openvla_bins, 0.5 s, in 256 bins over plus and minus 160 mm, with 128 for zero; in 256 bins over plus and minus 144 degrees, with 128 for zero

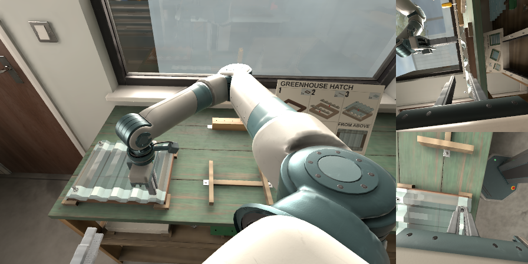R -149 188 610, 0 73 68, -4 68 -73, 11. L -295 295 523, 4 -70 71, 0 71 70, 40. Base. Head -45 44. Camera 644, 0 -72 -70

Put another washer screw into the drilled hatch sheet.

129 134 134 128 128 128 0 128 128 128 128 128 128 80 128 128 128 128 128
